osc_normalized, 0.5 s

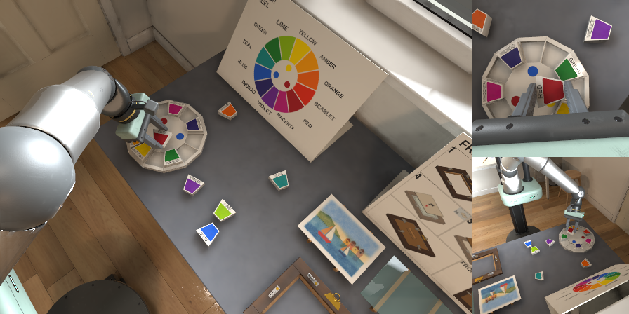R 568 223 71, 29 -28 -91, -77 -64 -5, 43. Camera 457 -178 771, 29 30 -91, 76 -65 3

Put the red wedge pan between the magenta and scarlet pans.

[0.323, 0.539, -0.078, 0.050, -0.036, 0.578, 0.40]
